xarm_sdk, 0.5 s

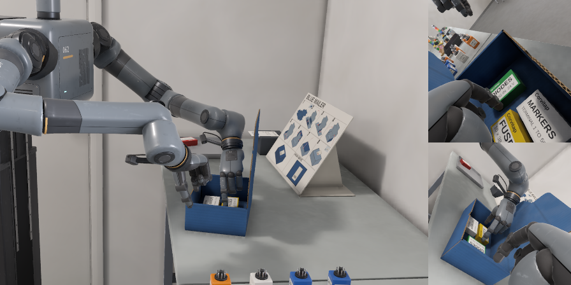R 530 -234 147, 21 22 -95, 17 95 26, 32, tips 16 13 123, 26 79 125, 6 44 75, -13 40 67. L 581 41 44, 15 2 -99, -12 99 1, 61, tips 17 7 124, 28 -99 125, 6 -43 71, -13 -40 62. Base. Camera 757 -1373 600, -16 95 -27, 98 18 5
right.set_servo_cartesian([529.5, -234.3, 147.4, 164.5, 9.4, 167.1])
right.set_gripper_position(280)
right.move_thumb(16.1, 13.5, 123.0)
right.move_index(26.5, 79.2, 124.7)
right.move_middle(5.6, 43.9, 74.6)
right.move_ring(-13.1, 40.3, 66.7)
left.set_servo_cartesian([580.8, 40.9, 43.6, 179.7, 8.5, -173.2])
left.set_gripper_position(543)
left.move_thumb(16.6, 6.7, 123.5)
left.move_index(28.3, -98.9, 124.9)
left.move_middle(5.6, -43.2, 70.5)
left.move_ring(-13.2, -40.0, 62.4)
base.move(0.0, 0.0, 0.0)

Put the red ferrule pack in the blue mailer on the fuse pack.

right.set_servo_cartesian([529.0, -234.2, 147.9, 164.6, 9.4, 167.1])
right.set_gripper_position(283)
right.move_thumb(16.2, 13.2, 123.0)
right.move_index(26.2, 79.5, 124.7)
right.move_middle(5.6, 43.9, 74.5)
right.move_ring(-13.1, 40.2, 66.8)
left.set_servo_cartesian([560.6, 115.3, 123.5, 179.9, 5.6, -172.5])
left.set_gripper_position(565)
left.move_thumb(16.9, 8.3, 123.5)
left.move_index(28.9, -100.3, 124.9)
left.move_middle(5.6, -43.9, 74.4)
left.move_ring(-13.3, -40.2, 65.8)
